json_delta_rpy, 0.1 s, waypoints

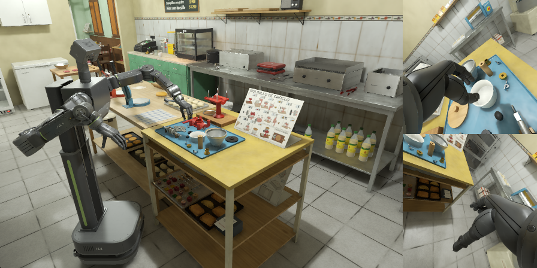R 332 -462 221, 0 0 -100, 100 0 0, 81, tips 13 -10 103, 18 89 104, 3 90 105, -11 90 102, -24 88 86. L 624 44 153, 14 -18 -97, -74 63 -22, 27, tips 12 -20 104, 20 -59 105, 5 -59 105, -8 -34 55, -18 -33 49. Base. Camera 761 -1521 765, -3 91 -42, 100 2 -3

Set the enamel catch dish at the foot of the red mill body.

{"right": {"position": {"x": 0.1, "y": 0.0, "z": -0.2}, "rotation": {"roll": -0.1, "pitch": 0.0, "yaw": 0.0}}, "left": {"position": {"x": 24.1, "y": 25.5, "z": -48.4}, "rotation": {"roll": -2.6, "pitch": -5.6, "yaw": -14.4}, "grip": 0.34, "thumb": {"thumb_x": -0.1, "thumb_y": 1.0, "thumb_z": 0.1}, "index": {"index_x": 0.0, "index_y": -0.5, "index_z": 0.1}, "middle": {"middle_x": 0.0, "middle_y": -0.5, "middle_z": 0.1}, "ring": {"ring_x": 0.0, "ring_y": 0.9, "ring_z": 0.6}, "little": {"little_x": 0.4, "little_y": 0.6, "little_z": 0.9}}, "base": {"forward": 0.1, "left": 0.1, "turn_left": 0.0}}
